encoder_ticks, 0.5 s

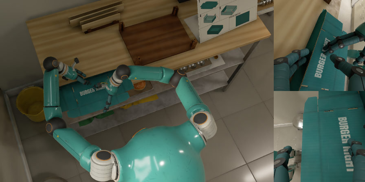R joints 86 29 -49 97 -102 78 -101, 460 113 25, -4 53 -85, 100 -3 -6, 126, tips 0 -75 145, 12 74 147, -12 77 145. L joints 78 42 -17 67 -89 107 -124, 574 155 63, -20 -61 -77, -88 -23 41, 52, tips 0 34 146, 12 -32 147, -12 -39 147. Torso joints 408. Base. Camera -224 311 1642, 37 -22 -90, -39 -92 7
3027,2380,1488,3155,885,2939,903,126,0,-75,145,12,74,147,-12,77,145,2940,2529,1851,2812,1039,3265,640,52,0,34,146,12,-32,147,-12,-39,147,408,0,0,2048

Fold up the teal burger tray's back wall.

3021,2374,1487,3134,899,2941,895,118,0,-75,146,12,74,147,-12,67,149,2925,2574,1793,2855,1104,3219,656,46,0,34,146,12,-33,146,-12,-25,145,407,0,0,2048
